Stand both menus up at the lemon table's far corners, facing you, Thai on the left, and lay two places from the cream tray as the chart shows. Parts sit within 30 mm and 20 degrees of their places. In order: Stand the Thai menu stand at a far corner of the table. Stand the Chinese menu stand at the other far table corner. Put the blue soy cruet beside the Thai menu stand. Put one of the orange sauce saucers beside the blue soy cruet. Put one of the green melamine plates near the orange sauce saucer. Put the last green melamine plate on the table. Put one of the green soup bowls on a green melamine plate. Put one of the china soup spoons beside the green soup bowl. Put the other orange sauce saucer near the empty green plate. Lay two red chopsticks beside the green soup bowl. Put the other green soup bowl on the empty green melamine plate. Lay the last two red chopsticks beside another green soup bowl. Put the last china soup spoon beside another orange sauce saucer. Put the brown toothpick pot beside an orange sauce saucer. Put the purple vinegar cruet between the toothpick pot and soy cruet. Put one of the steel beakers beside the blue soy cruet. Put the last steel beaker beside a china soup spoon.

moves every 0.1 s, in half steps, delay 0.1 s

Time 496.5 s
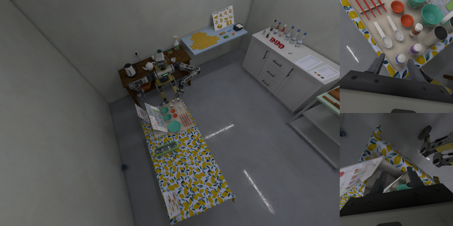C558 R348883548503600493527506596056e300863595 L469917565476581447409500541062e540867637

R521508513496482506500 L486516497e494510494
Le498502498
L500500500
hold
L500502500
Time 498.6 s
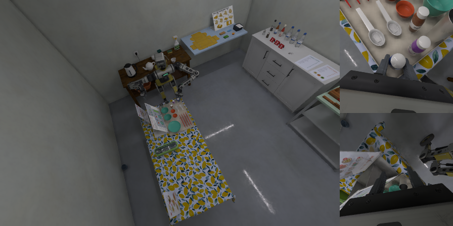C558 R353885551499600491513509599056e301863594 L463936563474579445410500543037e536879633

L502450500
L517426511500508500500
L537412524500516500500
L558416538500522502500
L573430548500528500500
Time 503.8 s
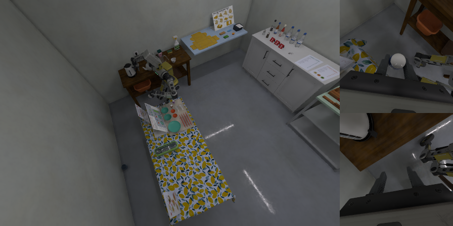C558 R302885695491600499599509509056e332862755 L360903569448579533554500584037e458859532

B497500495
B494500490
B490500483
R500500500 B486500477
B483501472
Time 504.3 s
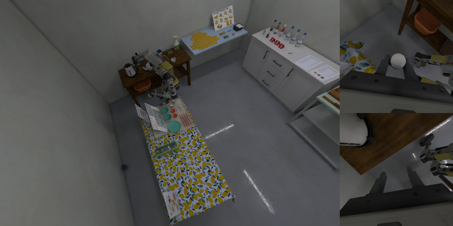C558 R306885702491600499599509505056e338862759 L359903573450579535558500582037e456859532

R502500502 B480501468
L498500500 B477501462
B474501457
B471501452
B469501448
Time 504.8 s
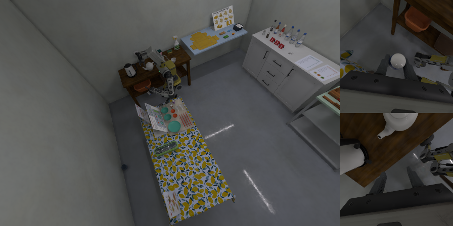C558 R325885724491600501599509491056e362862776 L358903589455579542569500573037e449859534

B466502444
B464502440
B461502435
R500500502 L500498502 B459503432
B457503429
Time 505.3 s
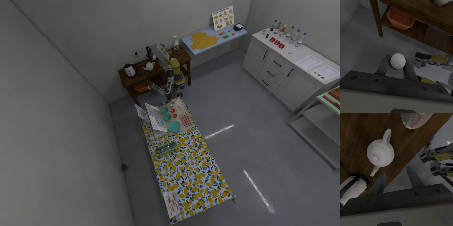C558 R360885754491600503594509468056e407862795 L361903615467579551584500555037e437859540

B456503426
B454503424
B453503422
B452504420
B451504418
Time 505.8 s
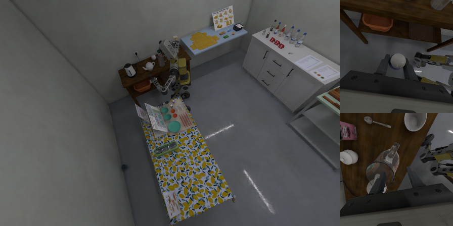C558 R414885778492600505581509442056e470862804 L374903645483579559596500528037e425859551

B450504417
B450504417
B450504416
B450504416
B450504417
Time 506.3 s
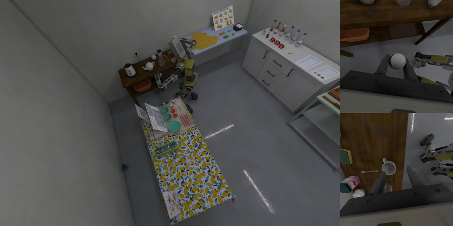C558 R477885786494600507558509419056e538862792 L397903672503579561600500496037e416859567

B450503418
B451503419
B452504421
B454504423
B455503425
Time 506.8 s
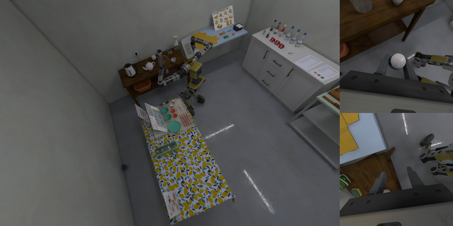C558 R539885773497600509530510405056e599862760 L428903690522579557594500465037e412859585

R500500500 B457503428
B458502431
B460502434
B463502437
B465502441
